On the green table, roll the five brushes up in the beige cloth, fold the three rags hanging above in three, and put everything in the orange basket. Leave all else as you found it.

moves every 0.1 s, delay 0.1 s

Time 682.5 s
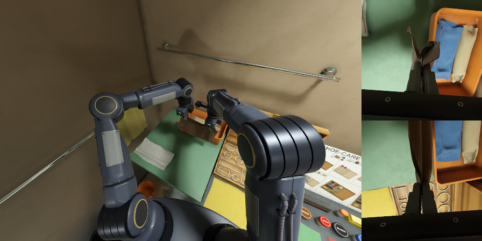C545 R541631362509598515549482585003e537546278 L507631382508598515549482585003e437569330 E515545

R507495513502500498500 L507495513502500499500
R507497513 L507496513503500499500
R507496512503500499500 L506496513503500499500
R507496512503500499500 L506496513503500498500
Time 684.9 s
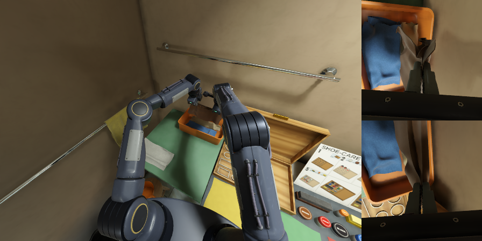C545 R560632399522589539545455578003e538562299 L526632419522589539545455577003e457584341 E515545

R508508512503500498500 L507507512503500498500
R508509511503500498500 L507508511504500498500
R507508509503500498500 L506509509504500499500
R506509507503500498500 L505509508503500499500
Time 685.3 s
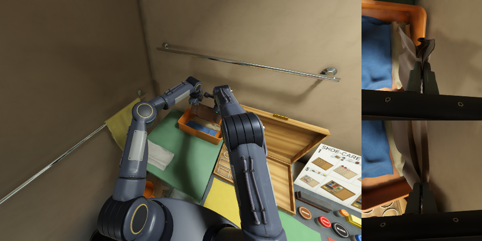C545 R563635404524587542543451576003e539566302 L529636424524587543544451575003e460587342 E515545

R504509505504500498500 L504509506503500498500
R503508504 L503507504503500498500
R502508501502500499500 L501507502
R501508500 L501508500e500509503
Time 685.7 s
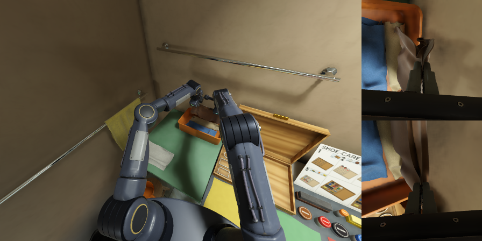C545 R565639407526585546542447574003e539568304 L531639427526585546543447573003e461590343 E515545

R501507500 L500508500
R501507499 L500507499
R501507499 L500507499501500500500
R501507499 L500507499
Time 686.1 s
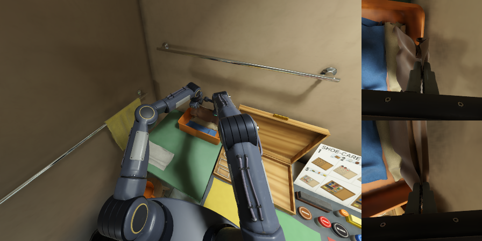C545 R565643407526585546542447574003e538570305 L531643428526585546543447573003e461592344 E515545

R501508499 L500507499
R500508498 L500507499
R500507497499500500500 L499507498499500501500
R499506496498500501500 L498507496498500501500
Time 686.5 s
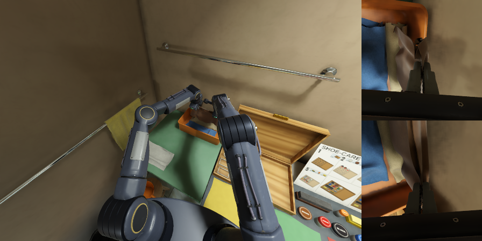C545 R565647407526585546542447574003e538571306 L531647428526585546543447573003e460594344 E515545

R498507495497500502500 L498507495497500502500
R497507494497500502500 L497507494497500502500
R497507493497500502500 L497506493497500502500
R497507491497500502500 L496507491497500502500
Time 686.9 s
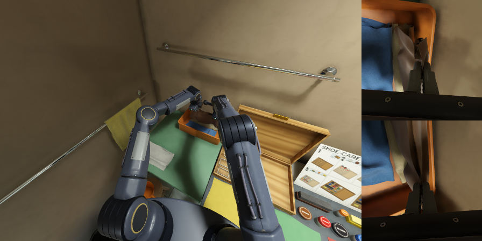C545 R564650405524587542543451576003e539572307 L530650426524587542544452575003e461595345 E515545

R496507491496500502500 L495507491497500502500
R496507491496500501500 L495506491497499502500
R496507491497500501500 L495507491497499502500
R496507491497500502500 L495507492497500502500
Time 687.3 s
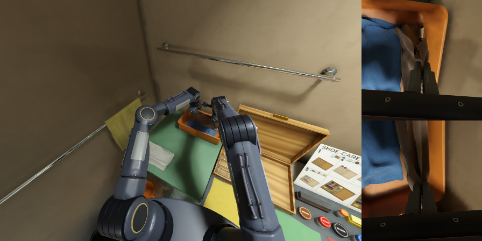C545 R562654402522590537544457578003e540572307 L528654423521590538545457578003e460595345 E515545

R496506492497500502500 L495506492496500502500
R497507492496501502500 L496507492496500502500
R497508492496501503500 L497507492496500502500
R497507492496500503500 L496507492496500503500
